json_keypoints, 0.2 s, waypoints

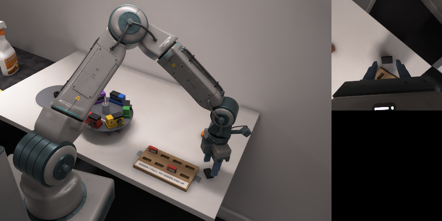R 321 -405 43, -1 0 -100, -88 -47 0, 53. Camera -363 -355 759, 78 14 -61, 23 -97 8
{"arm": {"points": [322.0, -404.9, 162.9, 353.4, -387.5, 42.7, 289.2, -422.0, 43.0]}}

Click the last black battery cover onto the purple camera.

{"arm": {"points": [320.6, -404.9, 156.8, 352.2, -387.8, 36.7, 287.7, -421.7, 36.9]}}
